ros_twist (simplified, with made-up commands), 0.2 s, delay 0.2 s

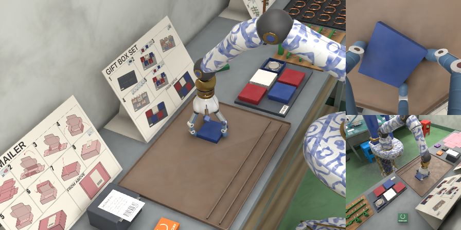R 579 44 20, 0 -1 -100, 100 0 0, 95, tips 0 -72 147, 41 24 147, -41 24 146. Base. Camera -44 1222 1172, 42 -65 -63, -86 -50 -6

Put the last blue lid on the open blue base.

twist: {linear: {x: 0.000, y: 0.000, z: 0.000}, angular: {x: 0.00, y: 0.00, z: 0.00}}
gripper: {position: 0.076}
thumb: {thumb_x: 0.000, thumb_y: 0.012, thumb_z: -0.002}
index: {index_x: -0.003, index_y: -0.007, index_z: 0.000}
middle: {middle_x: 0.000, middle_y: 0.000, middle_z: 0.000}
cmd_vel: {linear: {x: 0.000, y: 0.000}, angular: {z: 0.00}}
